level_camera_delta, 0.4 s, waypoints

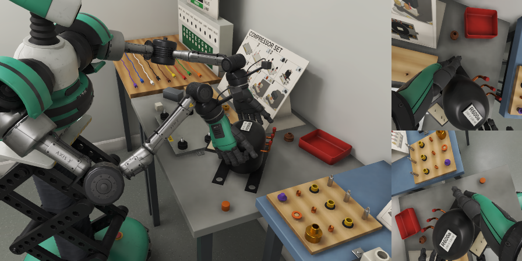R 145 557 789, 66 55 51, -2 69 -72, 0, tips 65 96 80, 24 81 104, 4 83 111, -14 77 104, -31 68 91. L 178 579 892, -2 58 -81, -47 -72 -51, 0, tips 64 -95 80, 23 -80 104, 4 -83 110, -13 -78 105, -31 -69 91. Base. Camera 1485, 0 55 84, 100 1 0

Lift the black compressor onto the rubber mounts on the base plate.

R499499497501501499500t500501500m500501500r501503503l500500500 L498495499500499500500t500499500m502514496r499502500 B500500500
